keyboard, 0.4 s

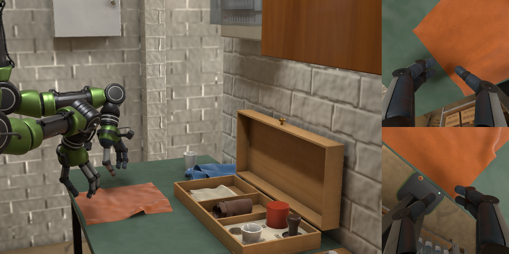R -312 507 1365, 19 98 7, 92 -16 -35, 36, tips 0 -27 146, 12 26 146, -12 26 147. L -245 504 1583, 16 98 10, -35 15 -92, 36, tips 0 27 146, 12 -26 147, -12 -26 147. Base. Camera 586, 0 23 97, 100 0 0

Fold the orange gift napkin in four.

R> a3 w25 i1 e15 j4 L> d44 s13 k3 q13 j2
